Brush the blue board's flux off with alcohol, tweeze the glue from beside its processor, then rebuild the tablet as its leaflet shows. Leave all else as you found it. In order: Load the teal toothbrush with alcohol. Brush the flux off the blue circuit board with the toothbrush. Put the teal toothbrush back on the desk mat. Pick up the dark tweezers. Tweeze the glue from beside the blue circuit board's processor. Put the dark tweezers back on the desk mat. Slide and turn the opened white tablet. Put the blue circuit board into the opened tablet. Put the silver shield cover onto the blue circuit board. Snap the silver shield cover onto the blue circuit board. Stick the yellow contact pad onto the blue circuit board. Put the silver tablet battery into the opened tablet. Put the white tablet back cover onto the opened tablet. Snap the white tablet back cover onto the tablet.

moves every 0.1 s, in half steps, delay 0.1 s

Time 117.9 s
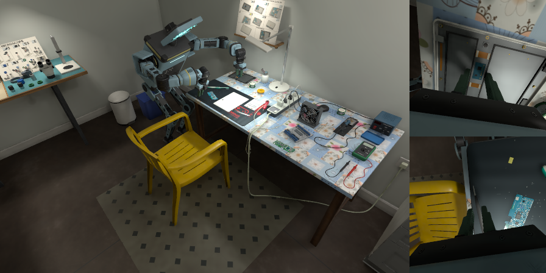C542 R476751650478596519565500576018e416697611 L564758736500600500568500426034e531705806

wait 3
L500488500500496500500
L499478498500490500500
L495478490501476498500
L489488482501464498500
L489494480499456498500
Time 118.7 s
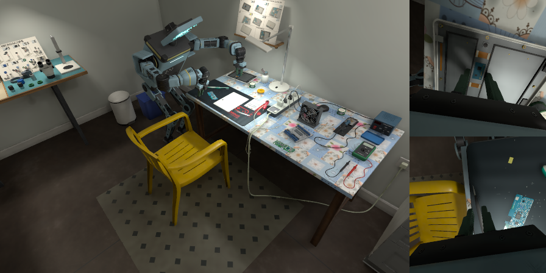C542 R476751651478596519565500576018e416697611 L564755735500600500574501433034e531705805

L489496482498454499500
L487498482498454499500
L485498479500454500500
L487498480500454500500
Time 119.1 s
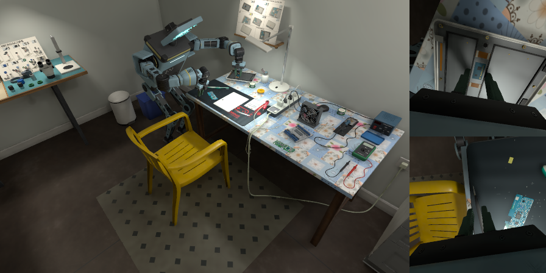C542 R476751650478596519565500576018e416697611 L562755732500600500591500458034e532706803

L489498482500454500500e503498488
L487498482501454498500e503496488
L487498482501454498500
L487498482500454500500
